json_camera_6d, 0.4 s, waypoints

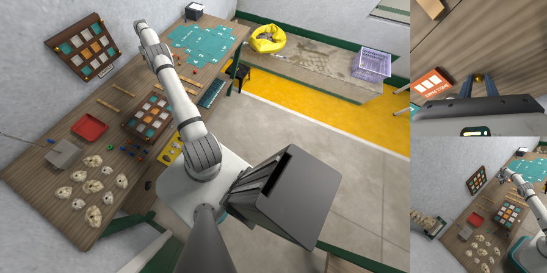R -358 -518 946, -9 28 96, -86 46 -22, 28. Base. Camera 1486, 0 -41 -91
{"arm": {"position": [-0.358, -0.518, 0.946], "rotation": [0.502, 0.843, -0.194, -0.860, 0.462, -0.217], "gripper": 0.028}, "base": [0.000, 0.000, 0.000]}

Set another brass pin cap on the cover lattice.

{"arm": {"position": [-0.358, -0.518, 0.946], "rotation": [0.502, 0.843, -0.193, -0.860, 0.463, -0.217], "gripper": 0.000}, "base": [0.000, 0.000, 0.000]}
